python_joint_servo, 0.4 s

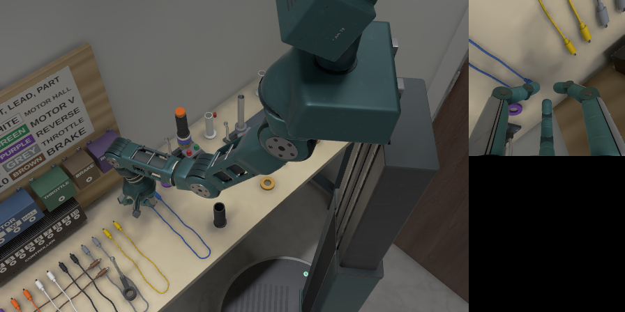R joints 18 27 60 2 -111 6, 504 -138 70, 26 -12 -96, 88 -38 29, 28, tips 0 -22 152, 19 11 152, -19 11 152. Torso joints 811. Base. Camera 126 556 1338, 6 -57 -82, -99 -10 -1
arm.servo_j([0.312, 0.478, 1.045, 0.037, -1.930, 0.110])
arm.gripper.move(0.028)
arm.move_thumb(0.000, -0.022, 0.152)
arm.move_index(0.019, 0.011, 0.152)
arm.move_middle(-0.019, 0.011, 0.152)
torso.move(0.811)
base.move(0.000, 0.000, 0.000)

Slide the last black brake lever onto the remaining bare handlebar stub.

arm.servo_j([0.235, 0.672, 0.764, 0.411, -1.920, 0.601])
arm.move_thumb(0.000, -0.023, 0.152)
arm.move_middle(-0.019, 0.011, 0.153)
